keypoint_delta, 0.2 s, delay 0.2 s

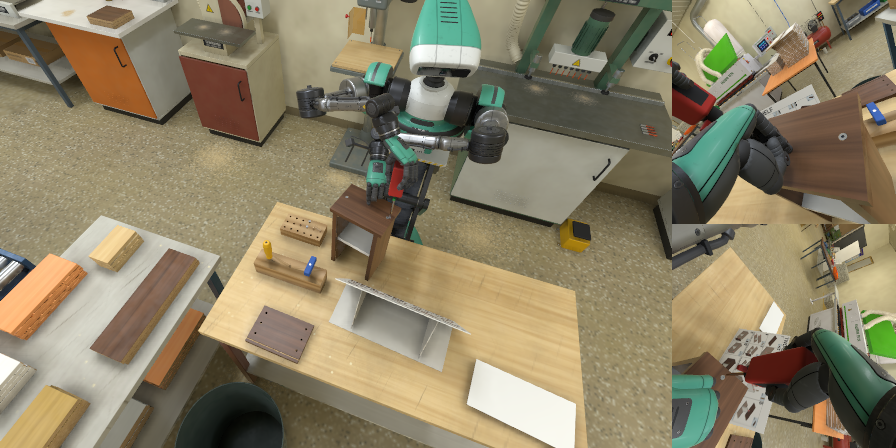R 201 717 701, -16 93 -33, 88 -2 -48, 34, tips 20 22 124, 21 76 126, 3 67 124, -12 63 121, -28 67 109. L 140 875 761, -4 94 -33, 7 33 94, 0, tips 21 -44 80, 17 -50 125, 6 -44 75, -10 -40 66, -22 -39 60. Base. Camera 1209, 2 80 60, 100 -3 0

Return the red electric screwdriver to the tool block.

R499480497513499493485500506t498513498i499484497m500500500r500500500l500500500 L497520495505501508504502508t501500500i500500499m500500500r500500500l500500500 B500500500
